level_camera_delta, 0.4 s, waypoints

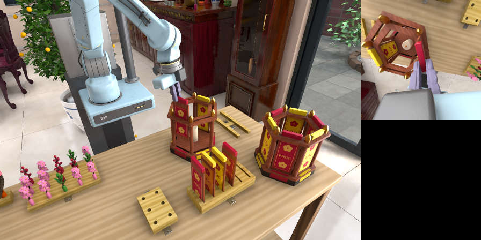R -24 352 655, 16 98 -13, -60 0 -80, 10. Camera 615, -2 57 82, 100 4 0

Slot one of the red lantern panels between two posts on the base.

R500551500500500500490
